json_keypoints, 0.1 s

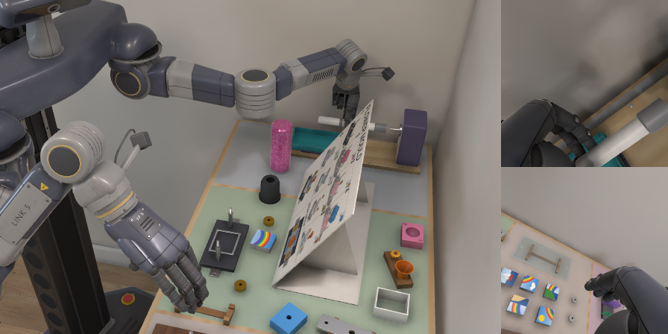R 514 -294 348, 0 0 -100, 100 0 0, 96, tips 15 -12 123, 21 106 124, 4 106 125, -13 107 122, -28 104 102. L 508 577 104, 6 -25 -97, 22 -94 26, 16, tips 15 -30 124, 24 -60 125, 6 -60 125, -11 -43 55, -22 -42 51. Base. Camera 874 -720 1001, -36 69 -63, 89 47 0
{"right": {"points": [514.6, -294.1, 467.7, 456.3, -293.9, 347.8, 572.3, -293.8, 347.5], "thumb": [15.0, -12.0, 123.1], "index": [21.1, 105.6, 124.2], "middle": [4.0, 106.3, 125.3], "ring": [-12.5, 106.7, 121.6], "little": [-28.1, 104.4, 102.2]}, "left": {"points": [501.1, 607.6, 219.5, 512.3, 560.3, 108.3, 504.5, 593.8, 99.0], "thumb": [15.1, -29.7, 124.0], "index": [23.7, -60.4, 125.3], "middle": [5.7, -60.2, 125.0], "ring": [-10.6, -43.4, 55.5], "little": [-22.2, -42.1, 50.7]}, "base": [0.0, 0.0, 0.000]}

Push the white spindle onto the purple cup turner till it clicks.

{"right": {"points": [514.7, -294.3, 467.6, 456.3, -293.8, 347.8, 572.3, -293.7, 347.5]}, "left": {"points": [505.0, 606.9, 220.9, 514.6, 566.6, 107.8, 510.0, 586.2, 102.3], "thumb": [17.1, -50.3, 117.2], "index": [22.1, -50.4, 122.0], "middle": [5.9, -52.3, 120.8], "ring": [-10.8, -43.7, 55.2], "little": [-21.8, -42.1, 50.9]}, "base": [0.0, -0.1, 0.000]}
